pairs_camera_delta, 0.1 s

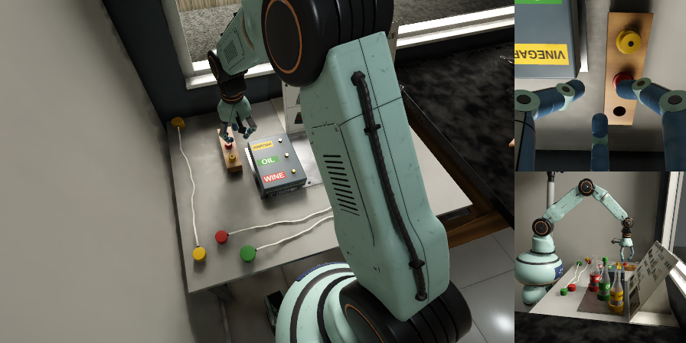R -63 -120 775, 1 52 86, -97 -19 13, 37, tips 0 -26 147, 23 14 146, -23 13 146. Base. Head -17 59. Camera 698, 0 -52 -86

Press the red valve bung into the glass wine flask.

position x=-27 y=+7 z=+9 rotation rx=+0.1 ry=-0.4 rz=+0.2 grip=+1 thumb thumb_x=+0 thumb_y=+0 thumb_z=-1 index index_x=+0 index_y=+0 index_z=+0 middle middle_x=-1 middle_y=+1 middle_z=+0
